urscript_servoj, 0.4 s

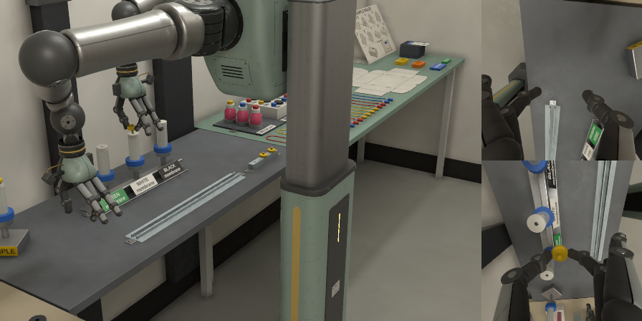R joints 100 2 -108 95 -71 11 2, 456 51 230, -3 0 -100, -100 0 3, 22, tips 0 -24 144, 23 84 143, 0 16 146, -23 78 145. L joints 97 83 -125 127 -68 -15 -49, 317 397 138, -3 0 -100, 100 0 -3, 66, tips 0 43 145, 23 -102 129, 0 -41 146, -23 -103 129. Torso joints 797. Base. Camera -738 1305 806, 51 -77 -38, -84 -55 -1
servoj([1.7520, 0.0410, -1.8896, 1.6554, -1.2381, 0.1851, 0.0403]) # right
rq_move(211) # right
set_thumb([0.000, -0.024, 0.144]) # right
set_index([0.023, 0.084, 0.143]) # right
set_middle([0.000, 0.016, 0.146]) # right
set_ring([-0.023, 0.078, 0.145]) # right
servoj([1.7015, 1.4526, -2.1836, 2.2206, -1.1866, -0.2574, -0.8571]) # left
rq_move(121) # left
set_thumb([0.000, 0.043, 0.145]) # left
set_index([0.023, -0.102, 0.129]) # left
set_middle([0.000, -0.041, 0.146]) # left
set_ring([-0.023, -0.103, 0.129]) # left
set_torso([0.797])
set_base([0.000, 0.000, 0.0000])

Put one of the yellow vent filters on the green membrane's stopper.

servoj([1.7509, -0.1840, -1.9012, 1.3046, -1.2563, 0.2923, -0.0697]) # right
rq_move(241) # right
set_thumb([0.000, -0.005, 0.137]) # right
set_index([0.023, 0.088, 0.140]) # right
set_middle([0.000, -0.011, 0.133]) # right
servoj([1.7018, 1.4515, -2.1833, 2.2223, -1.1873, -0.2579, -0.8542]) # left
set_ring([-0.023, -0.102, 0.129]) # left
